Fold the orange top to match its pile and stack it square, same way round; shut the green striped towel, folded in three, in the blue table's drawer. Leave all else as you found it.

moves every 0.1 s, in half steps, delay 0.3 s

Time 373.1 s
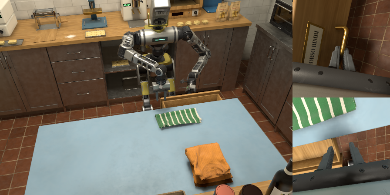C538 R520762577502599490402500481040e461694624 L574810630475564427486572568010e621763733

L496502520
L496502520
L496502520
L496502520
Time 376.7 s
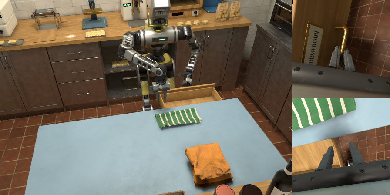C538 R520762577502599490402500481040e461694624 L569810652475563427486573567010e606760759

L496504520
L496504520
L496504520
L496504520
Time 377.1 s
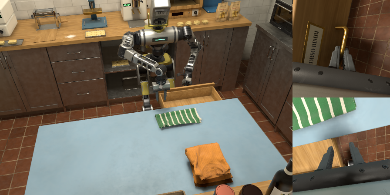C538 R520762577502599490402500481040e461694624 L569810655475563427486573567010e604759762

L496504520
L496504520
L496504520
L495504518
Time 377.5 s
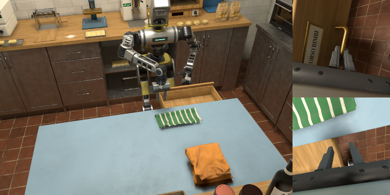C538 R520762577502599490402500481040e461694624 L568810657475563427486573567010e603757764

hold
L497504511
hold
hold
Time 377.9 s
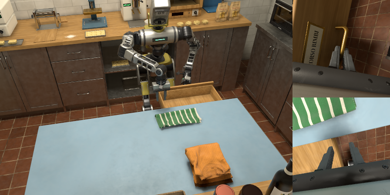C538 R520762577502599490402500481040e461694624 L568810660475563427486573567010e602756766

Le491498505
L500500500500500500500e500500500
hold
hold
hold
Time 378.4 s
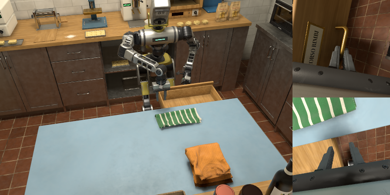C538 R520762577502599490402500481040e461694624 L568810660475563427486573567010e601756767

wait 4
L500500500500500500510
hold
L500500500500500500511
hold
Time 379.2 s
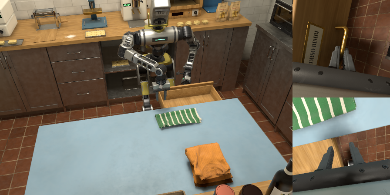C538 R520762577502599490402500481040e461694624 L568810660475563427486573567010e601756767

L501500502
L501498508502500499500
L501494516e492488515
L503488522502500499503e488482523
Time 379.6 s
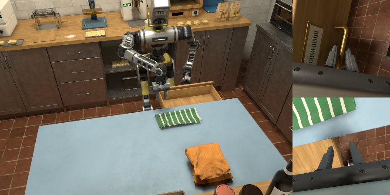C538 R520762577502599490402500481040e461694624 L568810660475563427486573567021e601756767

L505482523e487480525
L507480521e487478525
L512480519503502501500e494476521
L523480520508502504500e518472511
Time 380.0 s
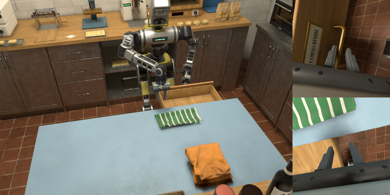C538 R520762577502599490402500481040e461694624 L569808664475564428487572568024e600753770

L536482520515504508500e546468500
L548478520520506508500e574454489
L557474520520506508500e593436481
L557474520520504508500e584430479
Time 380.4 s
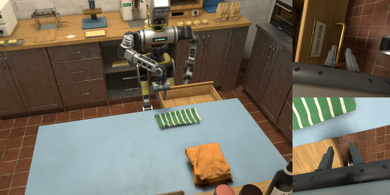C538 R520762577502599490402500481040e461694624 L573804668473567431486568572024e600748774

L553468514518502509500e553442487
L551460509517502507500e520468498
L549452503518500505500e503492501
L548444493518500503500e502510493
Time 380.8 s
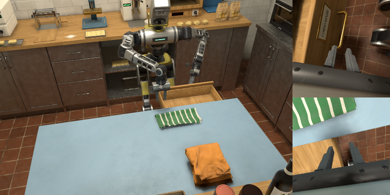C538 R520762577501599490402500481040e461694624 L585798673465574443485556582024e618735771

L546442485518500503503e508524480
L538448480518500503500e520532464
L527458472515500501503e526536452
L516472459510498497500e526540443
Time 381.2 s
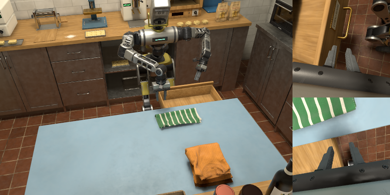C538 R520762577502599490402500481040e461694624 L595787672462580453484544588024e621731770

R500498500500498500500 L509482444501494491500e535520438
R499500498499488503500 L505488429498494488500e552494427
R499500496499478503500 L500490420498496488504
R498502494499474503500 L497490419496496489500
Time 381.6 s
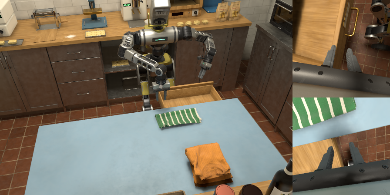C538 R520762577502599490402500481040e461694624 L601779665463584461483536592028e626739760

R498502494499474503500 L494490424496496489500
R499500496499480503500 L493492439499496490500e537460419
R499500496499484503500 L494494454502496493500e511504438
R499498496498486501500 L492494461503496495500e493542446
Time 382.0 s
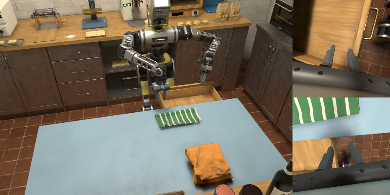C538 R520762577501599489406497465040e461694624 L601776648473587458483538591032e639734741

R498500494498484501500 L486492456504496494505e478570438
R498500492499480503500 L475492441506496492500e464584409
R497500490499476503500 L463490426507496489506e456572382
R496500489499474503500 L458488421506496487500e449550375
